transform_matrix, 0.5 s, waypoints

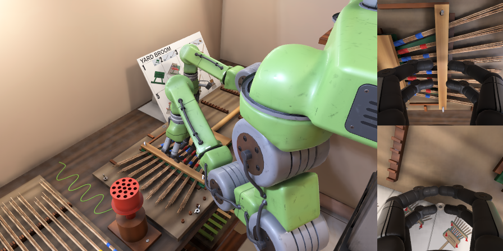R 653 -272 39, 0 0 -100, -43 90 0, 0, tips 18 -8 130, 18 5 130, -18 14 130, -18 -13 131. L 444 32 95, 2 0 -100, 4 100 0, 21, tips 18 19 131, 18 -18 131, -18 -18 131, -18 18 131. Base. Camera -34 554 748, 52 -61 -60, -77 -64 -2
right matrix: -0.903 -0.429 0.000 0.653 -0.429 0.903 0.000 -0.272 0.000 0.000 -1.000 0.039; gripper: 0.000; thumb: 0.018 -0.008 0.130; index: 0.018 0.005 0.130; middle: -0.018 0.014 0.130; ring: -0.018 -0.013 0.131
left matrix: -0.999 0.043 0.016 0.444 0.042 0.999 -0.005 0.032 -0.016 -0.004 -1.000 0.095; gripper: 0.021; thumb: 0.018 0.019 0.131; index: 0.018 -0.018 0.131; middle: -0.018 -0.018 0.131; ring: -0.018 0.018 0.131
base: 0.000 0.000 0.000

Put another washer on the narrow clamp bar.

right matrix: -0.670 -0.742 0.005 0.632 -0.742 0.670 0.003 -0.234 -0.006 -0.002 -1.000 0.087; thumb: 0.018 -0.007 0.130; index: 0.018 0.002 0.129; middle: -0.018 0.011 0.129; ring: -0.018 -0.010 0.129
left matrix: -0.993 0.119 0.010 0.409 0.119 0.993 0.002 0.024 -0.010 0.003 -1.000 0.091; gripper: 0.022; index: 0.018 -0.019 0.131; middle: -0.018 -0.019 0.131; ring: -0.018 0.019 0.131
